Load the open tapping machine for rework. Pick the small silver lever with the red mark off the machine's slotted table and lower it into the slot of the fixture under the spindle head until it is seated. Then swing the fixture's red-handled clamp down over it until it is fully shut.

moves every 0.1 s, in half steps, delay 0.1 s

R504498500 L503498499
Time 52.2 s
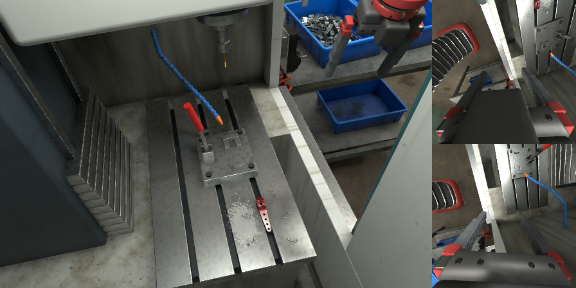C548 R530585432479596481402480508080e586534467 L554591373492597525400491503080e606535341

L494500504500506504500
L480500513500516511500
R502498501 L459502522500532522500
Re495498496 L443502529499546530500e473524524
L432504535495558539500
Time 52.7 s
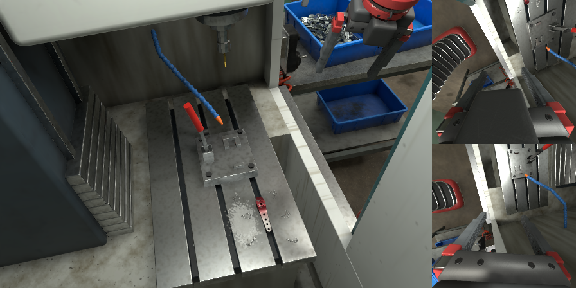C548 R530585432479596481402480508080e586534467 L549592375488596526403484516080e604536342

L427506538492566546500
Re497498497 L430508535487572553500e492542525
Re497498497 L441508528484572556500e504552521
L454508523483564554500e512558520
L469504513481552546500e513554520
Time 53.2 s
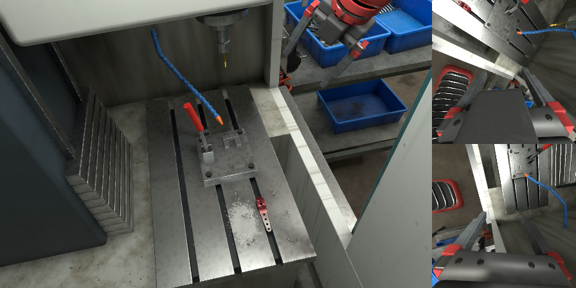C548 R530585432479596481402480508080e586534467 L533594383469590531436456563080e601544348

L478502511482544540500e511562532
L481502510483540536500e509572547
L484504509479540537500e509578570
L490510504474542537500e511576582
L493512501469544539500e514570589
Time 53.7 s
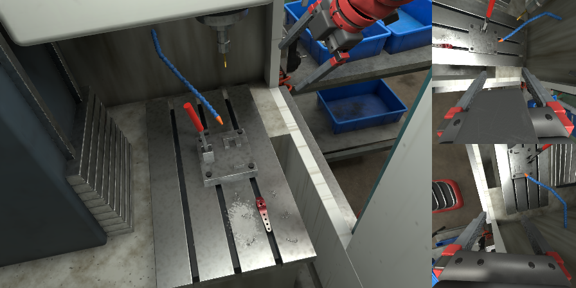C548 R530585432479596481402480508080e586534467 L528595385453582532477453585080e604558357

L497514497463550545500e513572591
L502516494453554548500
L506518490444556549500
L506514485438556547500
L510514480434554542500
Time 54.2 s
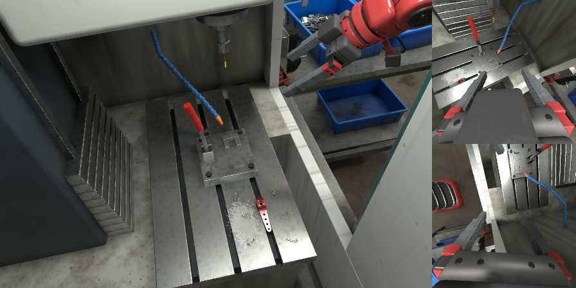C548 R530585432479596481402480508080e586534467 L527599384438573529527484595080e609573377

L511510477429552538500
L511512472425550532500
L509510467421548525500
L505508461420548518500
L502508458417546508500
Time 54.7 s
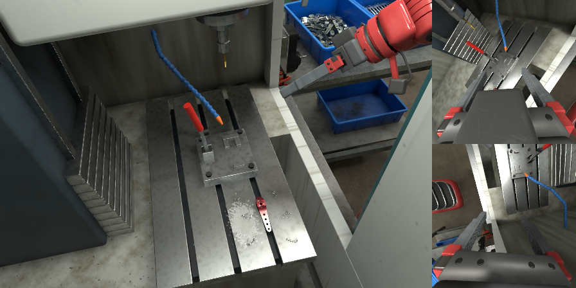C548 R530585432479596481402480508080e586534467 L529602378429569517558543569080e614581386

L498508452416544499500
L492508450418542491500
L485508445419542481500
L479510440420540473500
L473508433423538465500
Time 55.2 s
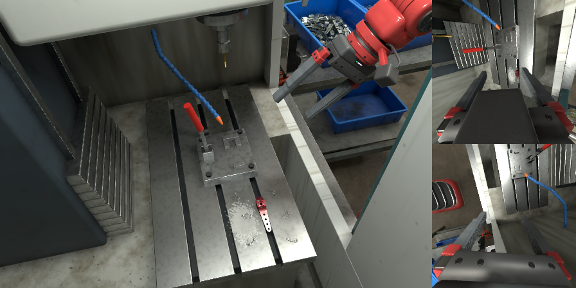C548 R530585432479596481402480508080e586534467 L527605367436576494576565507080e609584384

L469506427428536460500
L465504421433536456500
L465506415439534454500
L466504411446530457500
L473506416455528463500
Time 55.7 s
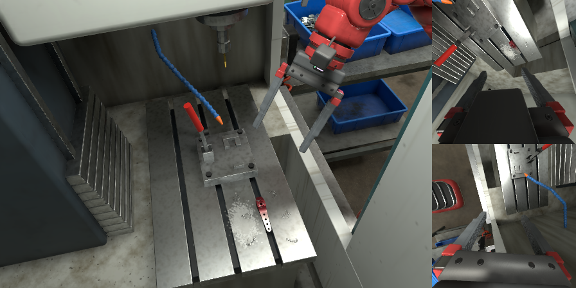C548 R530585432479596481402480508080e586534467 L518607350457583465586526456080e594573378

L482506426468522472500
L490504444480516481500
L498502467488510491500
hold
hold
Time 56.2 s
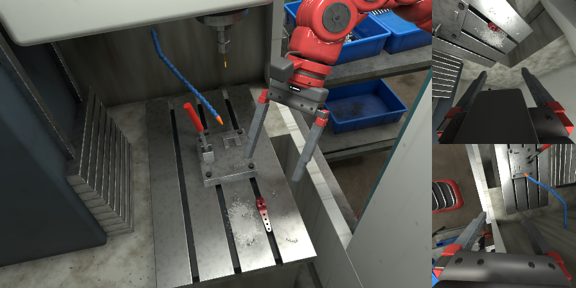C548 R530585432479596481402480508080e586534467 L515609336467582453582500442080e586563371

hold
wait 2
L503496499
L503492499
hold
hold
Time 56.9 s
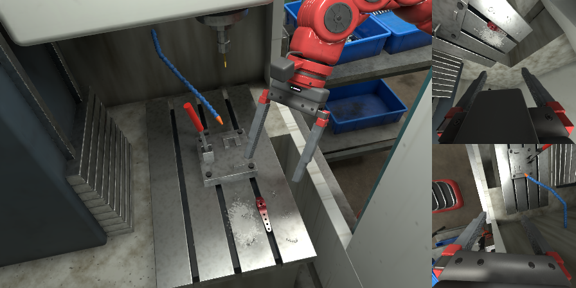C548 R530585432479596481402480508080e586534467 L515609336467582453581500442080e587563371

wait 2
R503502499 L504502500
R503514499e497512497 L504514500e496506494
R504530500e496530499 L503530499e496522494
R504546500e499546497 L503546499e493536495
R503550499e498548499 L503550499e494542498
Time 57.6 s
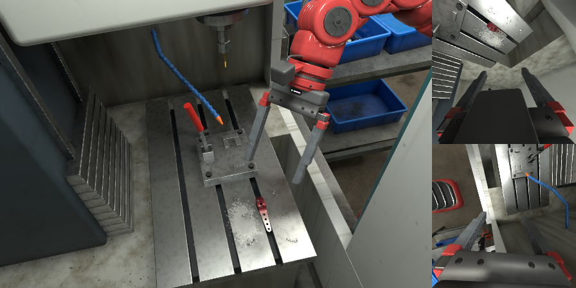C548 R530588432479596481402480508080e586536467 L515611336466582453581500442080e587565371

R503542499e499540497 L503542499e494536498
R503540499e496542499 L504540500e494536498
R503528499e496534499 L504530500e494526498
R503520497e496526499 L504522500e494518498
R504518500e496518500 L502516501500500500500e494512498
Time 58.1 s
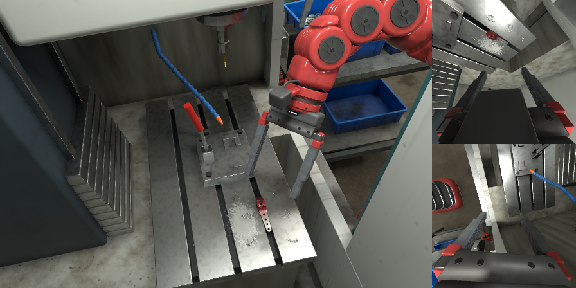C548 R530598432479596481402480508080e586547467 L515622336467582453581500442080e587575371

R504528500e496526500 L502526501e494522498
R503536499e494538500 L503536499e493532495
R503542499e494544498 L503542499e495538496
R503542499e494546498 L503542499e496540499
R503542499e496544499 L503542499e496540499
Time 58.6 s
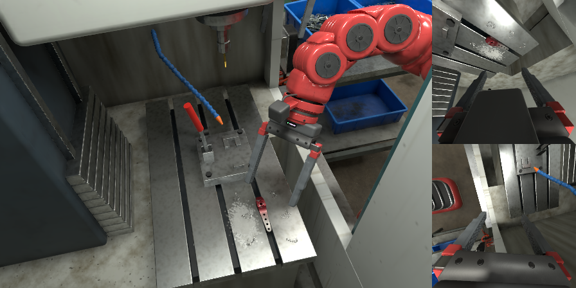C548 R530605432479596481402480508080e586554467 L515629336467582453581500442080e587582371

R503534499e494542498 L504536500e494536498
R503522499e494530498 L504522500e496524499
hold
hold
R504498500
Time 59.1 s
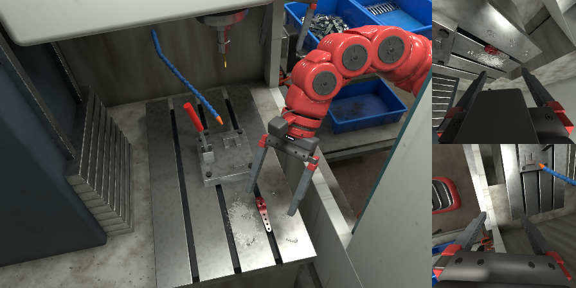C548 R530613432479596481402480508080e586562467 L515636336467582453581500442080e587590371

hold
hold
L501502498
L501516496
L501532496
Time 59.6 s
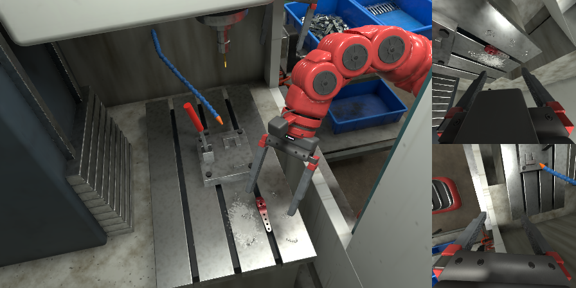C548 R530613432479596481402480508080e586562467 L515636336467582453581500442080e587590371

L502550494
L501558492
L501554492
L502544494
L510528497502500501500
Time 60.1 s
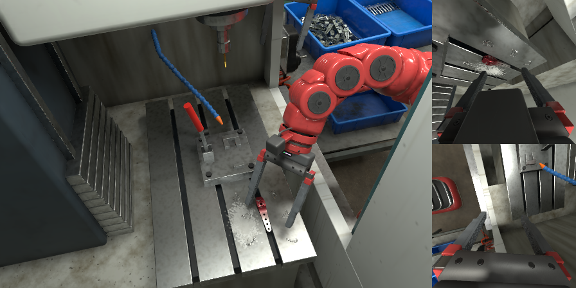C548 R530613432479596481402480508080e586562467 L514647335467582453581500442080e587596370

L517514500503500499500
L523504503506500496500
L526500506509500493500
L529500509513500490500
L525494512514500493491
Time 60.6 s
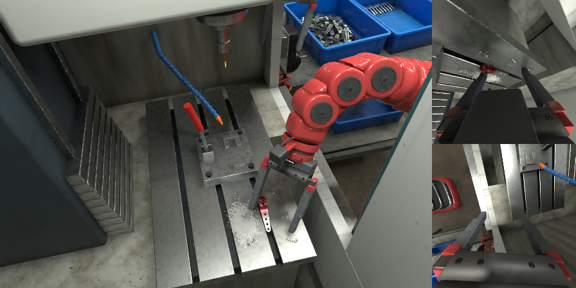C548 R530613432479596481402480508080e586562467 L517651335469584456582500442080e588600369

L523496513514500491500
L520498514513500490478
L517500511513500490500
L515498510513500490482
L515498506512500492500
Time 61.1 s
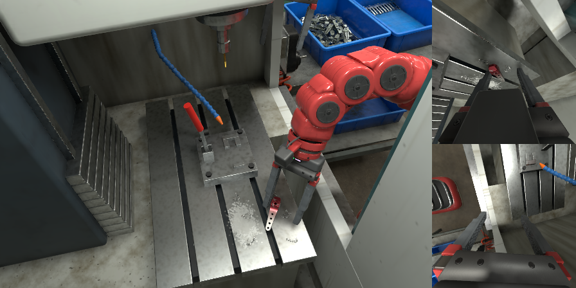C548 R530613432479596481402480508080e586562467 L522651339475590465581500442058e588597367

L513498505509500493491
L510500502506500496500
L506498500503500497500
L504498500
hold
